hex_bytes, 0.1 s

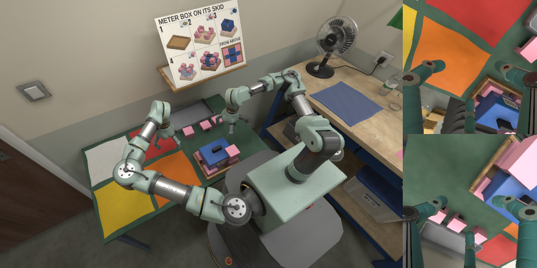R 142 822 645, -3 100 6, -83 1 -56, 82, tips 0 -49 146, 42 24 146, -43 25 146. L -170 814 540, 1 100 0, 1 0 100, 89, tips 0 53 146, 46 -26 147, -45 -26 147. Base. Camera 993, 0 81 59, 100 0 0

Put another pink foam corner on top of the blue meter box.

7A27C48098027F072B6B38008008008008008008008008007FC8027FF8008008005E7800800800800800800800800800800800800
